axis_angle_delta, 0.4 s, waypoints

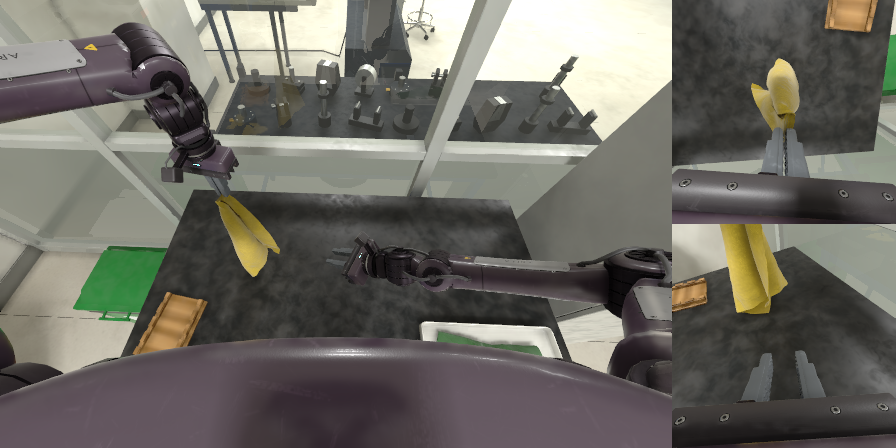R 419 5 972, 38 72 -58, 89 -46 1, 25. L 501 262 1163, 0 1 -100, 21 98 1, 2. Base. Head 0 58. Camera 125 0 1620, 53 0 -85, 0 -100 0

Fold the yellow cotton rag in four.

right position: 1.0 1.1 0.4; rotation: 0.90 -0.43 -0.05 8.3
left position: 0.5 -4.1 3.3; rotation: 0.00 0.01 -1.00 17.3; gripper: 0.1
base: 0.0 0.0 0.0
